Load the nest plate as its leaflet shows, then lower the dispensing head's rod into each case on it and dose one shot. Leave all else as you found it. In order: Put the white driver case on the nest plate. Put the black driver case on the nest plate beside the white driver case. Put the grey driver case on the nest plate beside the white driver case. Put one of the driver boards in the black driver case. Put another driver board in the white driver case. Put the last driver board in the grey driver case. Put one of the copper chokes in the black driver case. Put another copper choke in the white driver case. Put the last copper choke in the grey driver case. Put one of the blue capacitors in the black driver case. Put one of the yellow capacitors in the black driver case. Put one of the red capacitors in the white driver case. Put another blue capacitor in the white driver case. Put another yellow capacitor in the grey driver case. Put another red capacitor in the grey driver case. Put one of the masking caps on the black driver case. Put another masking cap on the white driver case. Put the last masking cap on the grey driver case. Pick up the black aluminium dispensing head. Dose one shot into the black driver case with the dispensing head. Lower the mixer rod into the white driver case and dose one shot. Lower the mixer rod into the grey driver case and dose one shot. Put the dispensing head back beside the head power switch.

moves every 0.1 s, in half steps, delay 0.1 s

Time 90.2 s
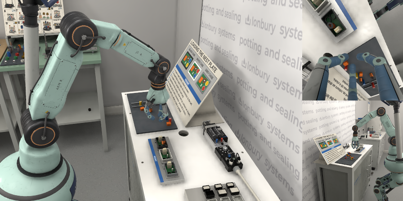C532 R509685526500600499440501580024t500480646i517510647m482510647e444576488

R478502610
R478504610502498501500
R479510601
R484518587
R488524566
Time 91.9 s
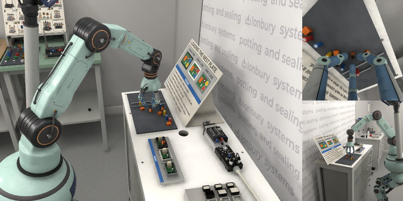C532 R502694562500600500439500580028t500478646i519511647m481511647e451587507

R500522500
R500518500
hold
R500502500
hold
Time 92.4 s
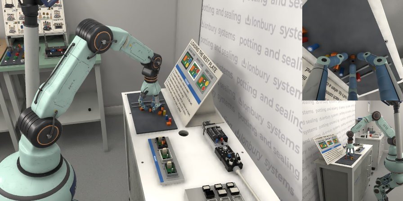C532 R502698562500600500440500580029t500477646i519511647m481512647e452588509

hold
Rt500505500i496498500m505497500
hold
Rt500505500i496497500m505497500
Rt500505500i496497500m505497500
Rt500505500i496497500m505497500
Rt500505500i495498500m505497500
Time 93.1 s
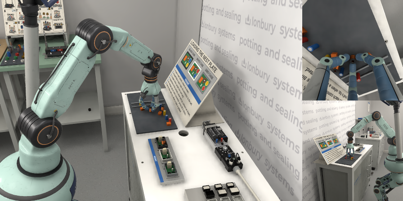C532 R502698562500600500440500580017t500484646i515508647m486508647e452588509

Rt500505500i495498500
Rt500502499i496498498m505497497
Rt500503497i494496496m507496495
hold
Rt500504498i494498497m506497497
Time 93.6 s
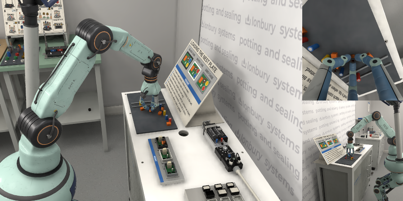C532 R502698562500600500440500580011t500486647i513507647m489507647e452588509

hold
R500490500
R500472500
R501454491
R505440474
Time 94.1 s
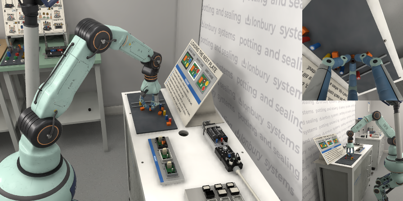C532 R502695562500600500440500580011t500487646i512507647m489507647e451587508

R511444447
R516464417
R521482399
R522492393
R522496393
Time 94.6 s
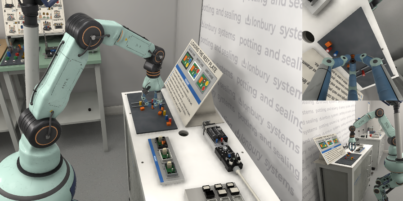C532 R505684545500600500439500580011t500487646i512507647m489507647e446580497

R522498393498502499500
R522500393
R521500394
R521500392
R521500392i495497497m506496497
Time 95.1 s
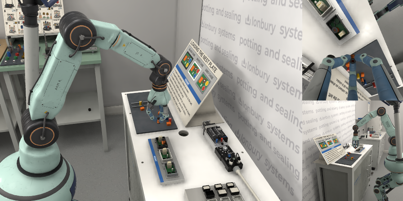C532 R511684516500600501440500580011t500487646i512507647m489507647e444575485

R522500393499502502500
R523502396
R521510402
R516516413
R513524437
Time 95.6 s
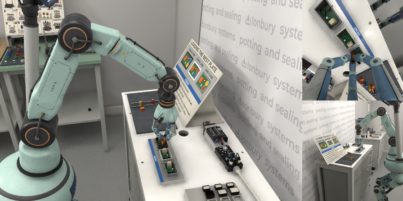C532 R517685487499600501441499581011t500487646i512506646m489506647e445575478

R506530468
R502526489498500499500
R501514498
hold
hold
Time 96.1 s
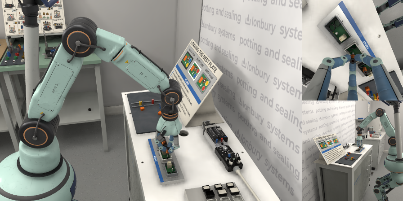C532 R519690478500600500441500581011t500486646i512506646m489506647e449577476

hold
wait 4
R499504502
R499508502
R498508499
R500508500502500501500
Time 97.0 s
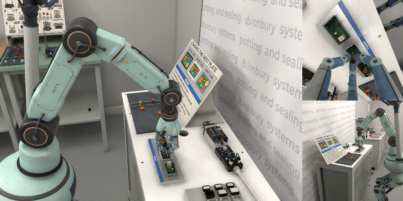C532 R518691479500600500441500581011t500486646i512506646m489506647e449577476

R500508500
R500508500
R500508500
R500508500
R500508500
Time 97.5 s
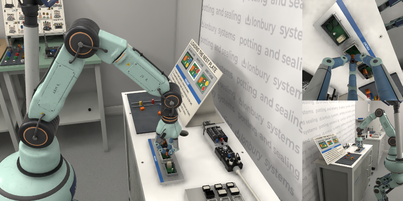C532 R518694479499600501441499581011t500486646i512506646m489506647e450578476

R500506500
hold
R500500500
hold
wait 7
R500502500498500499500
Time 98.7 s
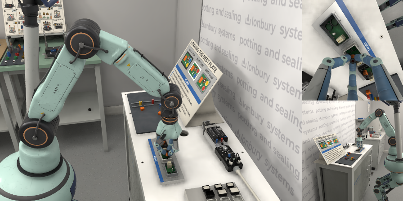C532 R518694479499600501441499581011t500486646i513506646m489506647e451578476

R499504502496500495500t500504498i496498498m506498497
R499506502496500495500
hold
R500500500502500501500
Ri494498497m504497498
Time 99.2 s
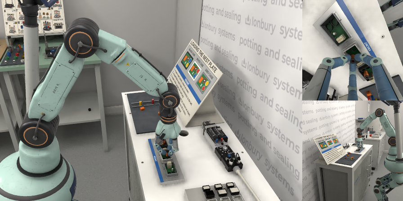C532 R518695479502600499441502581011t500487646i513506646m489506646e450578476

hold
R500500500
hold
hold
hold
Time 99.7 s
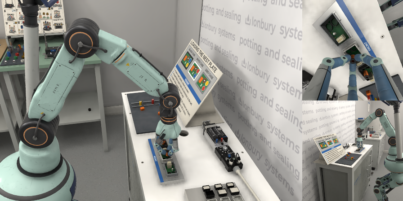C532 R518695479501600500441501581011t500487646i513506646m489507646e450578476

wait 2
R500502500498500499500
R500504500
hold
R500500500
hold
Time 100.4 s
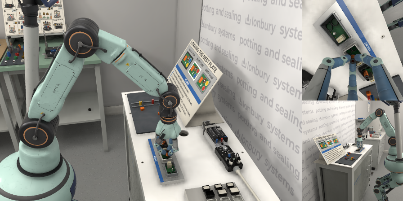C532 R518695479502600499441502581011t500487646i513506646m489506646e450578476

hold
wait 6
R500502500
R502506501
R502508501499500502500
R500500500500500500500t500504498i495498498m504498499
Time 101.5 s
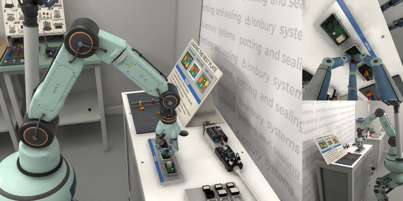C532 R519695479502600499441502581010t500487646i513507646m489506646e450578476

hold
hold
hold
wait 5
Rt500502499i497499499m502499499
Rt500501500i499500500m501500500
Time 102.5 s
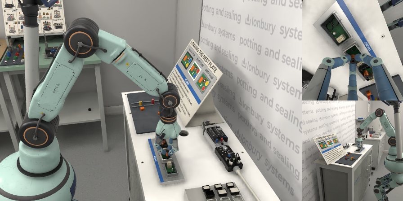C532 R518694479502600499441502581011t500487646i513507646m489507646e450577476

Rt500498500i502501500m498501500
Rt500496500i504502500m496502500
Rt500495499i504502499m495503500
Ri503502500
Rt500498500i501501500m496502501
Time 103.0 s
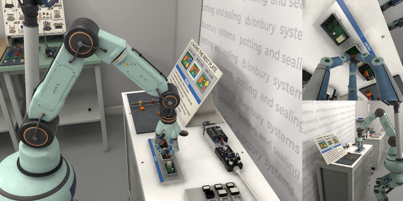C532 R518695479502600499441502581017t500483646i516508646m487508646e450577476

Rm497502501
R500490500m497502501
R500472500
R500460514
R498458539t500499500
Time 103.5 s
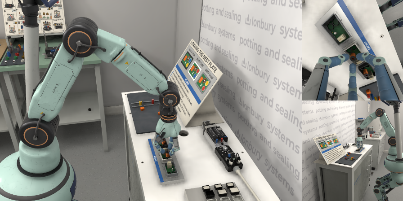C532 R519692479502600499441502581023t500481646i517509646m483510647e448577476

R498468568500504500500t500499501i500501500
R497482592502510501500
R497494603501512503500
R498500609501510503500
R498500609502510501500
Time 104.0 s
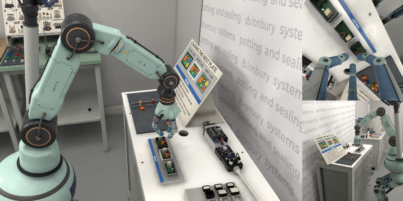C532 R518685498502600499446502584024t500480647i517510646m482510647e446576481

R497500610502510501500
R497500608502510501500
R495502609502510501500
R497502608503508499500
R498500609503508499500
